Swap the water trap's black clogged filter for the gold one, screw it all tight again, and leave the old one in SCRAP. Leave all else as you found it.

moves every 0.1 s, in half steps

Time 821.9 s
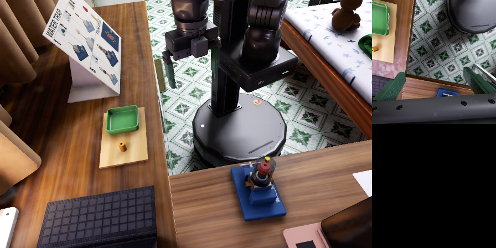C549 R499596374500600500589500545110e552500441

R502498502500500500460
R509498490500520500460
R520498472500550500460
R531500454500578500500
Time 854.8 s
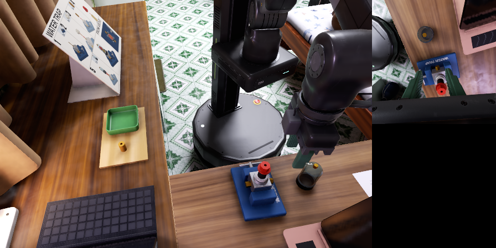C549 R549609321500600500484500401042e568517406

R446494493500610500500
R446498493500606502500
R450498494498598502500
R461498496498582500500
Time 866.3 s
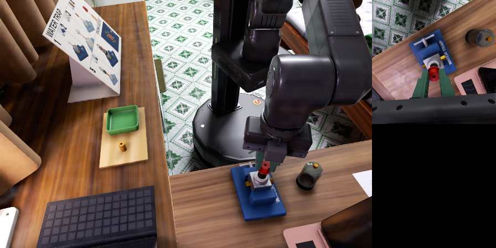C549 R536616319500600500599500486019e561522401

R500498500500396500500
R500498500498396500500
R502498500498396500500
R502498502498396500500
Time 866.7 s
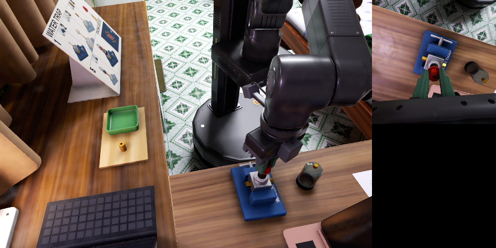C549 R536616319500600501580500560019e561523401

R502498502498396500500
R502498502498394500500
R502498502500394500500
R502498502500396500500
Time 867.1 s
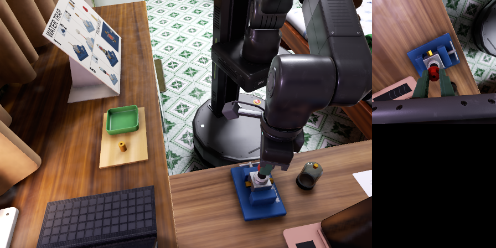C549 R536616319500600500513500599019e562522401

R502498502500396500500
R502498502500396498500
R502498502500396498500
R502498502500396500500
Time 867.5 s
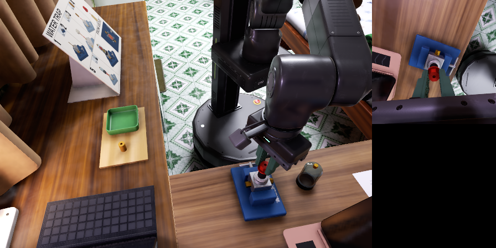C549 R536616319500600500440500580019e562522401

R502498502500396500500
R502498502500404500500
R503498504500440500500
R503498504500478500500
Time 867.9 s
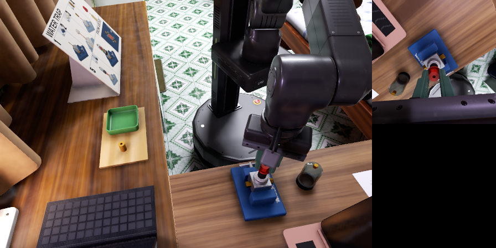C549 R536616319500600500406500535019e562522401

hold
hold
R501498504500502500513
hold
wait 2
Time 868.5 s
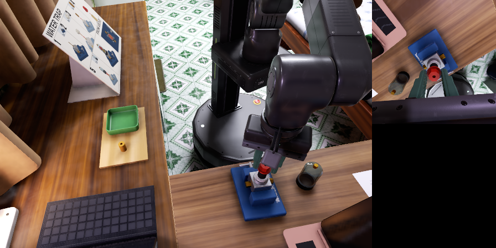C549 R536616319500600500406500535032e562522401

R502496502500500500500
hold
R500498502500508500500
R500500502500544500500
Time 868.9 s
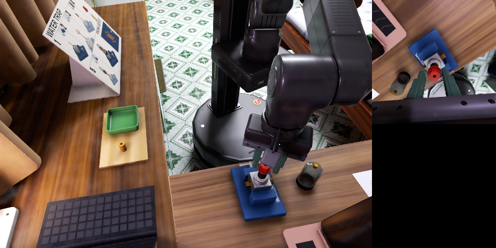C549 R536616319500600500407500537032e562522401

R500498502500582500500
R500498502500600500500
R501498504498604500500
R501498504498604500500
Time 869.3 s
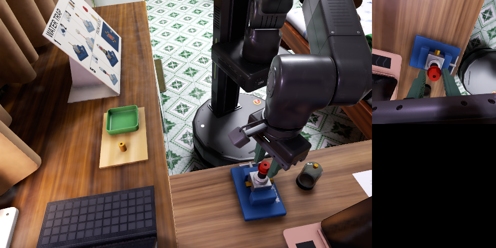C549 R536616319500600500460500592032e562522401

R500498502500604500500
R500498502500604500500
R500498502500604500500
R501496504500604500500
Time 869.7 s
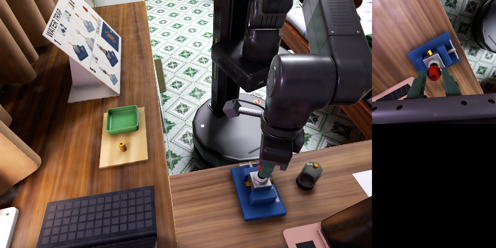C549 R536616319500600500528500596032e562522401

R500498502500604500500
R500498502500604500500
R502498502500604500500
R500498502500604500500
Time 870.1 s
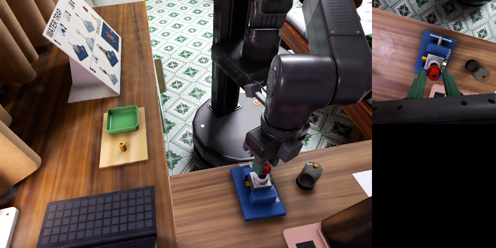C549 R536616319500600500592500540032e562522401

R500498502500604500500
R501498504500604500500
R503498504500604500500
R500498502500604500500
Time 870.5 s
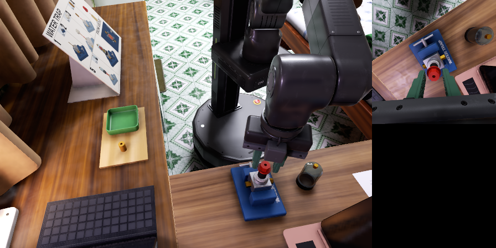C549 R536616319500600500593500463032e562522401

R500498502498604500500
R500498502498604500500
R502498502500604500500
R500498502500604500500
